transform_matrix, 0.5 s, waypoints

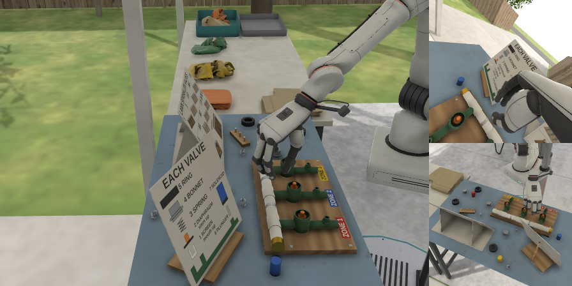R 420 460 1038, 2 4 -100, 69 73 4, 26, tips 21 43 176, 33 90 177, 8 91 177, -14 57 93, -30 56 84. Base. Camera 192 1454 1723, 34 -79 -51, -92 -38 -1
matrix: -0.728 0.685 0.021 0.420 0.685 0.727 0.040 0.460 0.012 0.043 -0.999 1.038; gripper: 0.026; thumb: 0.021 0.043 0.176; index: 0.033 0.090 0.177; middle: 0.008 0.091 0.177; ring: -0.014 0.057 0.093; little: -0.030 0.056 0.084
base: 0.000 0.000 0.000

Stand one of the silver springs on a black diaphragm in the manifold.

matrix: -0.225 0.974 0.024 0.471 0.974 0.225 0.007 0.445 0.002 0.025 -1.000 1.031; gripper: 0.027; thumb: 0.021 0.042 0.177; middle: 0.009 0.091 0.178; ring: -0.014 0.057 0.095; little: -0.030 0.056 0.085
